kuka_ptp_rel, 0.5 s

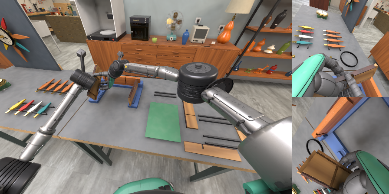R joints 89 1 -97 47 -72 37 -50, 657 177 157, 24 96 -16, 27 -22 -94, 67, tips 13 9 125, 22 90 126, 5 91 125, -12 92 122, -28 86 109. L joints 40 25 -33 103 -6 -87 125, 637 193 173, 74 -29 -61, -26 -95 14, 6, tips 16 -36 124, 22 -57 125, 9 -57 125, -9 -40 60, -19 -38 62. Torso joints 288. Base. Head -10 40. Camera 119 -15 506, 70 -14 -70, -18 -98 1

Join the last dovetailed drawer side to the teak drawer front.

R: GRIP(87.6)
R: SET_thumb({thumb_x 0.7, thumb_y -14.4, thumb_z 0.0})
R: SET_index({index_x -0.7, index_y 11.8, index_z -0.3})
R: SET_middle({middle_x -0.7, middle_y 13.2, middle_z 0.1})
R: SET_ring({ring_x 0.1, ring_y 10.9, ring_z -0.3})
R: SET_little({little_x 0.2, little_y 12.8, little_z -3.5})
L: GRIP(0.0)
L: SET_little({little_x -0.9, little_y 3.5, little_z -5.4})
